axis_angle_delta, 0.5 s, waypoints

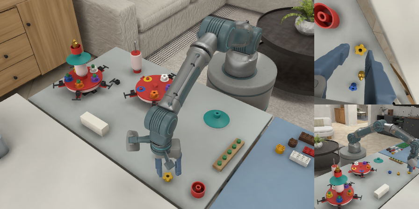R 769 84 798, 0 -1 -100, 67 -74 1, 45. Base. Camera 1216 465 1640, -56 -49 -67, -64 77 -3

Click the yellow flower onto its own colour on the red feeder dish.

position: 0.1 0.2 -2.9; rotation: 0.78 -0.62 0.02 0.5
base: 0.0 0.0 0.0
